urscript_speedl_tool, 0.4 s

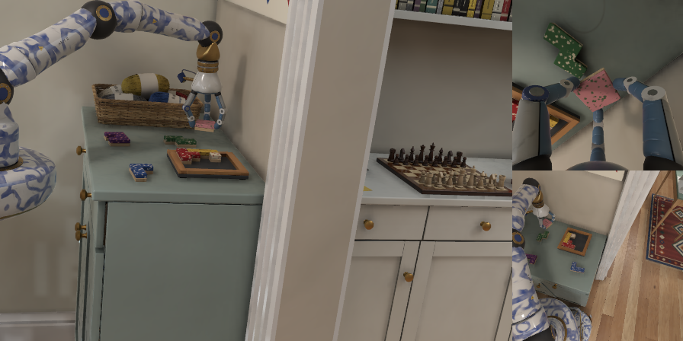R -91 467 1969, 5 100 5, 87 -7 48, 58, tips 0 -38 147, 30 17 146, -33 20 147. Base. Camera 541, 3 29 96, 99 -12 0

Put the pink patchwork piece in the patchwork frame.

speedl(in_tool([-0.234, -0.039, -0.006, 0.02, -0.10, 1.18]), a=5)
rq_move(177)
set_thumb([0.000, 0.000, 0.000])
set_index([0.000, 0.000, 0.000])
set_middle([-0.003, -0.002, 0.001])
set_base([0.000, 0.000, 0.000])
